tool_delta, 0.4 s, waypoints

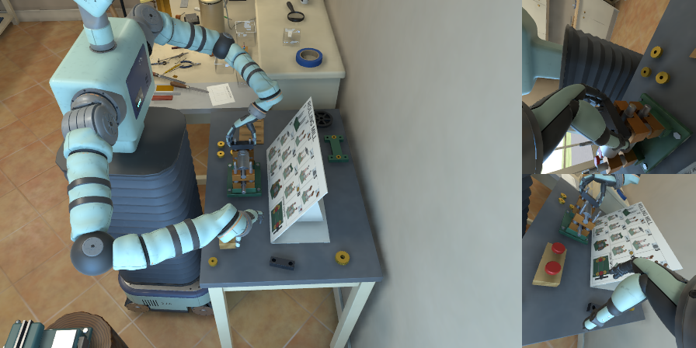R -37 942 607, 1 100 0, 54 0 84, 81, tips 13 -10 103, 18 88 105, 3 89 105. L -64 980 1001, 2 90 -43, 100 -1 3, 70, tips 10 1 104, 17 -82 105, 3 -82 105. Base. Camera 1113, 0 75 66, 100 0 0

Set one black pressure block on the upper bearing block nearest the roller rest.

R499500500500500500500t500500500i500501500m500500500 L502500506500500500484t504470499i500521501m501510500 B500500500
